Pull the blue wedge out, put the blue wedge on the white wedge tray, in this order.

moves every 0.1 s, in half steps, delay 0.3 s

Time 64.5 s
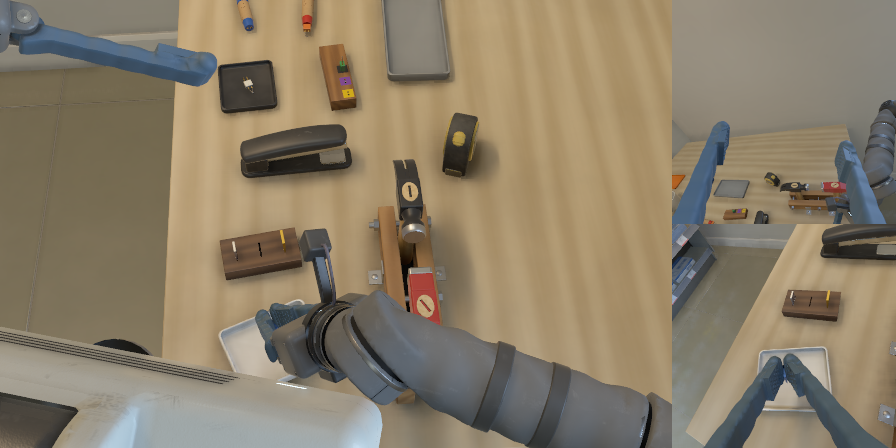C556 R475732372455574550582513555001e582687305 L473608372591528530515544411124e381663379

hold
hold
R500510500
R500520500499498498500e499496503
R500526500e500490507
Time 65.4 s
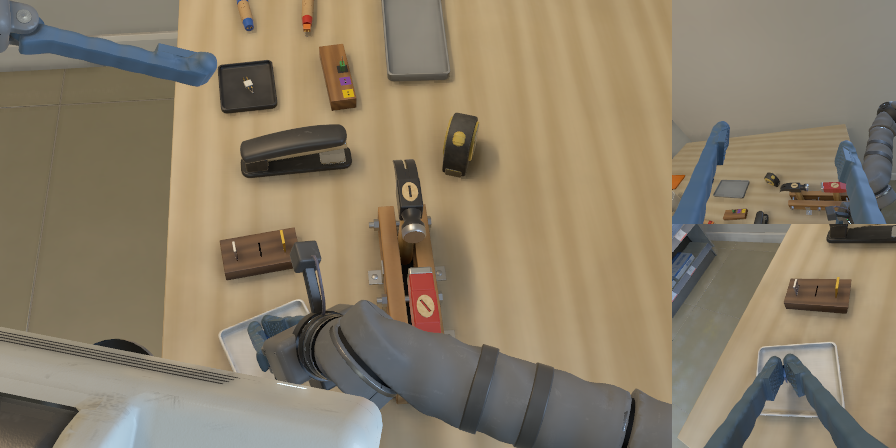C556 R473738372455575549582514555001e580687307 L473608372591528529515544411124e381663379

hold
hold
hold
R500500500500500500540
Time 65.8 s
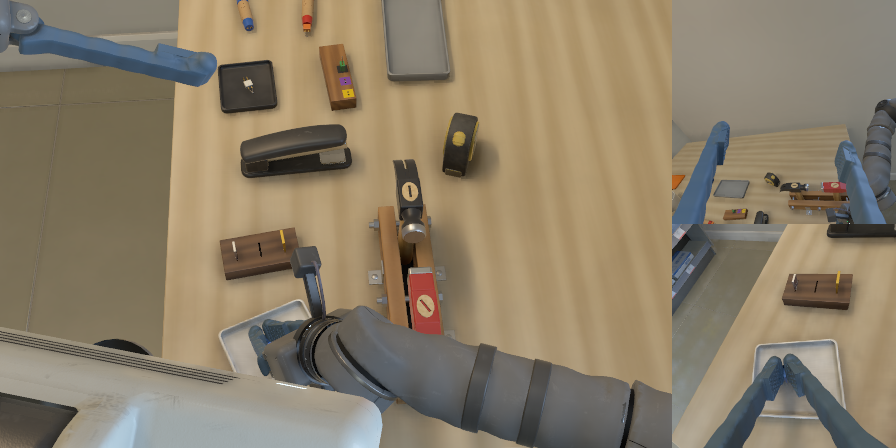C556 R474741372455575549582514555001e580684309 L473608372591528529515544411124e381663379

R500500500500500500540
R500500500500500500540
R500500500500500500540
R500500500500500500540
R500500500500500500529
hold
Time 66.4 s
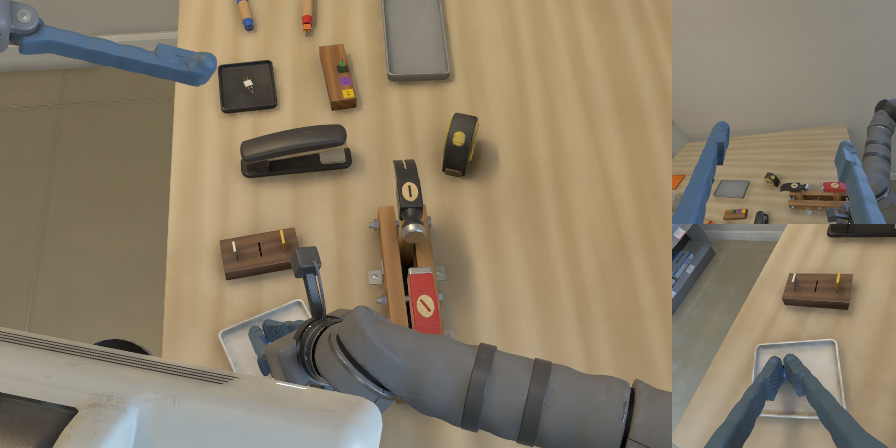C556 R474741372455575549582514555009e580684309 L473608372591528529515544411124e381663379

hold
R503486498
R506460494
R513426487
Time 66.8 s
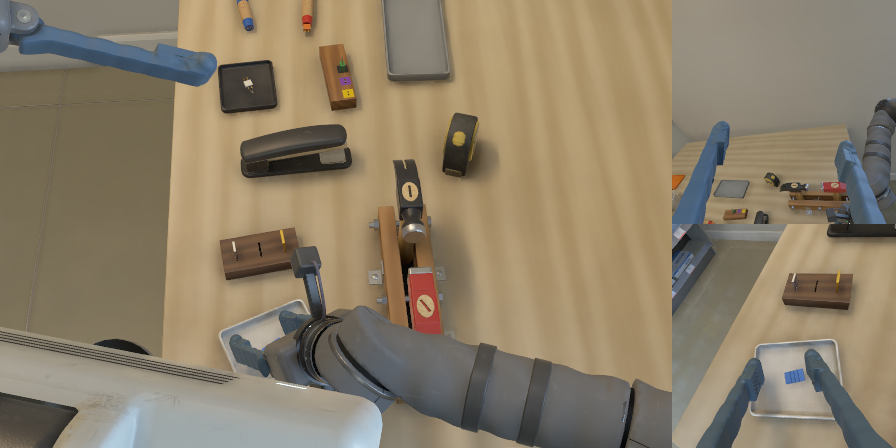C556 R474741372455575549582514555050e580684309 L473608372591528529515544411124e381663379

R523398476e536438508
R530388469e544428506
R533390465e545428500
R527414471e536444496
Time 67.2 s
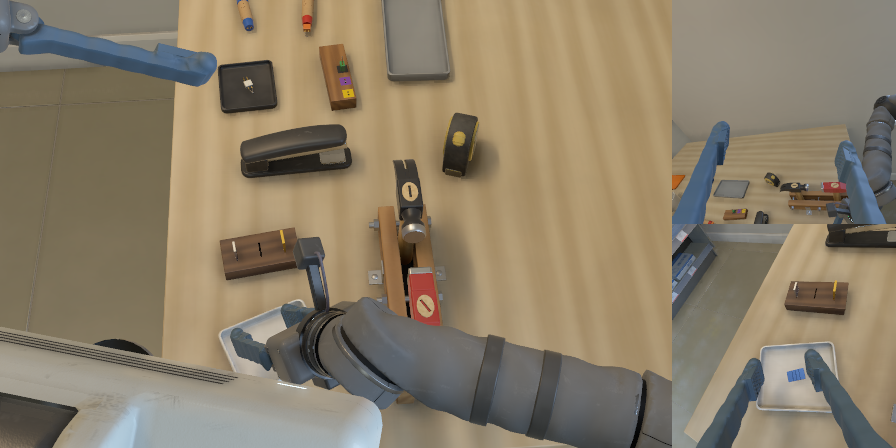C556 R475733370455575549582514555050e582681309 L473608372591528529515544411124e381663379

R517450482e521466496
Re509484499
hold
hold
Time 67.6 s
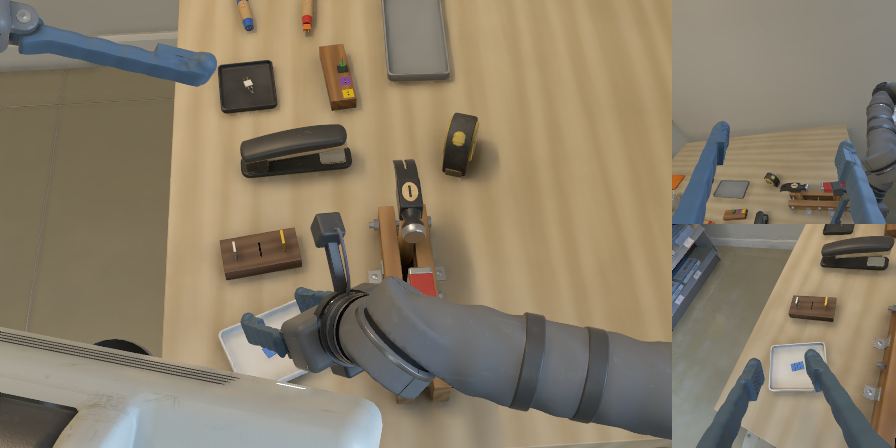C556 R480716365455574549582514555050e589670309 L473608372591528529515544411124e381663379

hold
hold
hold
hold
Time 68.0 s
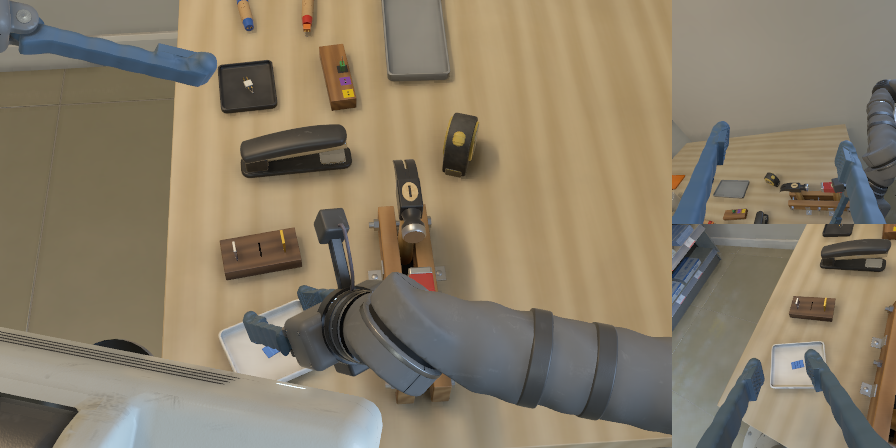C556 R480715364455575549582514555050e590668309 L473608372591528529515544411124e381663379

hold
hold
hold
hold
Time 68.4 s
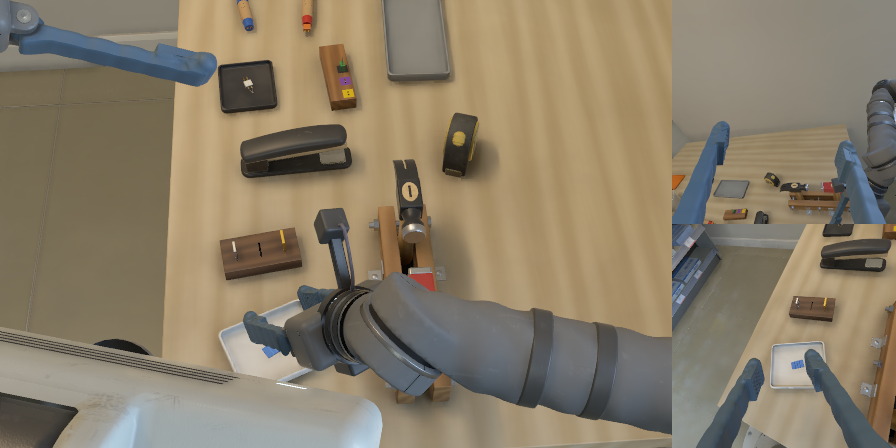C556 R480715364455575549582514555050e590668309 L473608372591528529515544411124e381663379

hold
hold
hold
hold
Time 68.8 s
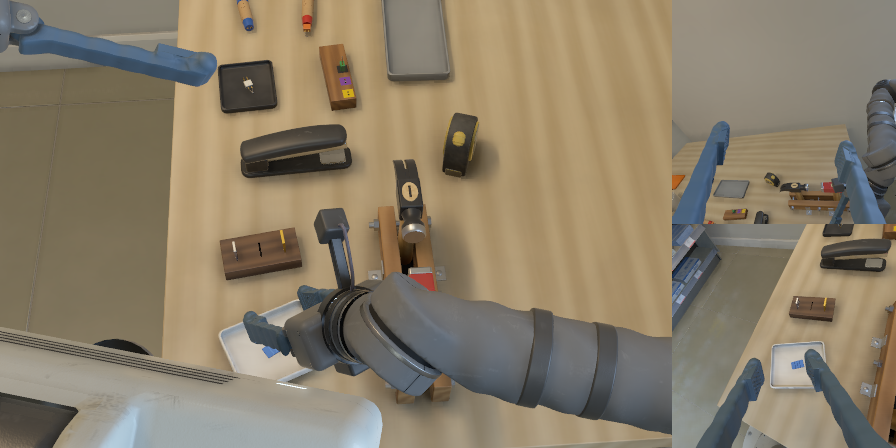C556 R480715364455575549582514555050e590668309 L473608372591528529515544411124e381663379

done
